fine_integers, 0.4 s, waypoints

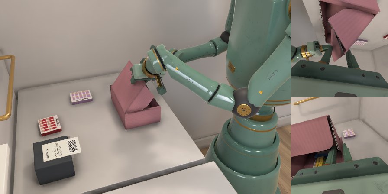R 507 -175 99, 93 25 -28, 26 -97 1, 20. L 483 -42 166, 28 -62 -73, 95 28 12, 42. Base. Camera 542 851 712, -8 -82 -57, -100 9 0
50692,-17453,9928,-23804,-3238,-17831,2020,48350,-4177,16613,15086,19238,-4495,4242,0,0,0

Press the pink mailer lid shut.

45464,-20156,10741,-23764,-3552,-17585,2020,48036,-4310,16268,15130,19010,-4111,4143,-16,5,6
